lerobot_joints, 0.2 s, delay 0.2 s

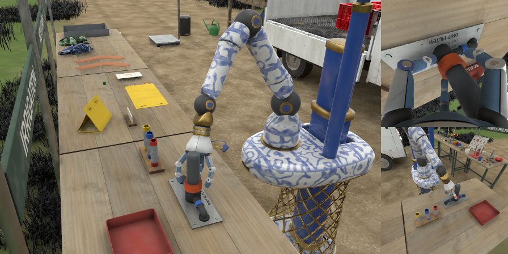R joints 29 25 46 126 5 17 -50, 475 159 67, 25 38 -89, 51 73 45, 71, tips 0 -27 147, 45 26 147, -45 26 147. Torso joints 466. Base. Camera 767 1031 743, -27 -85 -46, -95 30 0
{"j1.pos": 29.4, "j2.pos": 25.0, "j3.pos": 45.7, "j4.pos": 126.1, "j5.pos": 5.4, "j6.pos": 16.7, "j7.pos": -49.7, "grip.pos": 50, "thumb_x.pos": 0.0, "thumb_y.pos": -26.7, "thumb_z.pos": 146.7, "index_x.pos": 45.3, "index_y.pos": 25.8, "index_z.pos": 146.5, "middle_x.pos": -45.1, "middle_y.pos": 26.2, "middle_z.pos": 147.1, "t1.pos": 465.6, "forward.pos": 0.0, "left.pos": 0.0, "turn_left.pos": 0.0}

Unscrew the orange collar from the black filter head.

{"j1.pos": -0.6, "j2.pos": 15.7, "j3.pos": 20.3, "j4.pos": 131.9, "j5.pos": -1.7, "j6.pos": 6.9, "j7.pos": -9.5, "grip.pos": 50, "thumb_x.pos": 0.0, "thumb_y.pos": -26.7, "thumb_z.pos": 146.7, "index_x.pos": 46.0, "index_y.pos": 25.2, "index_z.pos": 146.6, "middle_x.pos": -45.0, "middle_y.pos": 26.2, "middle_z.pos": 147.1, "t1.pos": 465.9, "forward.pos": 0.0, "left.pos": 0.0, "turn_left.pos": 0.0}
